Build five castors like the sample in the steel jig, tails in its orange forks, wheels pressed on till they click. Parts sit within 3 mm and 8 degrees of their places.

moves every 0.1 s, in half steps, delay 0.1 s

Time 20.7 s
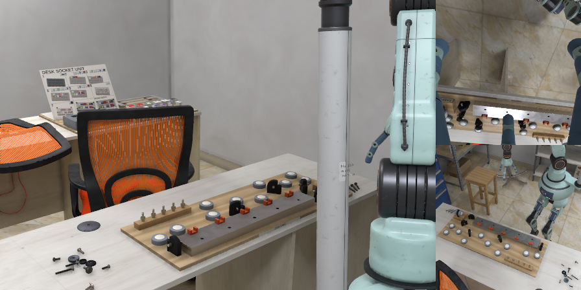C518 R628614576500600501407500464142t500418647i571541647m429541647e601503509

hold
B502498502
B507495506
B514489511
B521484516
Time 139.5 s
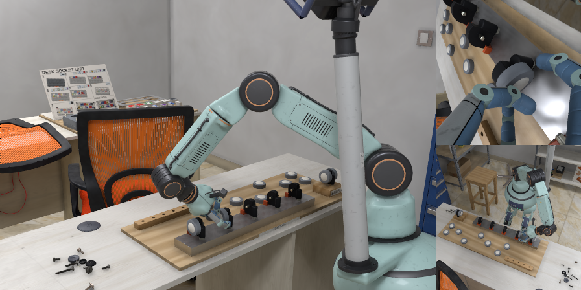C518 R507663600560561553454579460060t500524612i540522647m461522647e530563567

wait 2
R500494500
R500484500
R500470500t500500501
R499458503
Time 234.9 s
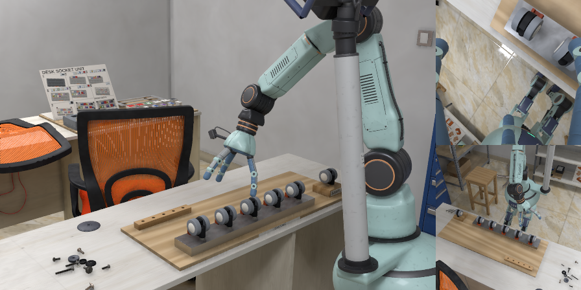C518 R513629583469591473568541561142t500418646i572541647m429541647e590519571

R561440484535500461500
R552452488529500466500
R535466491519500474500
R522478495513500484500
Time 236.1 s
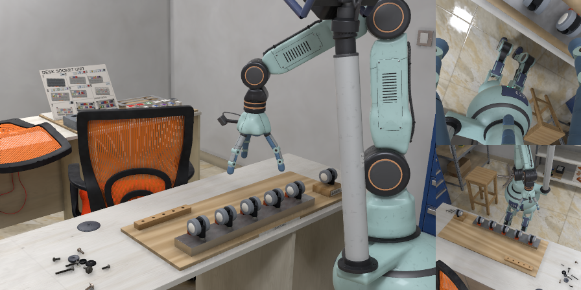C518 R528616580499600500574501567142t500418647i571541647m429541647e605516563

hold
hold
hold
hold
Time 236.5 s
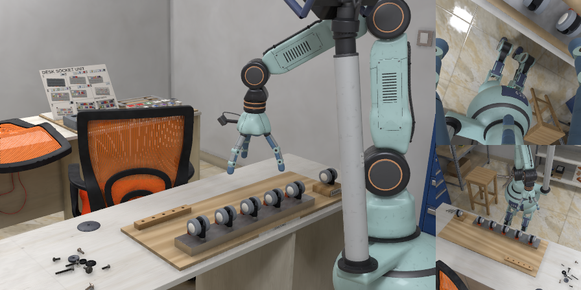C518 R528616580499600500574501567142t500418647i571541647m429541647e605516563

done
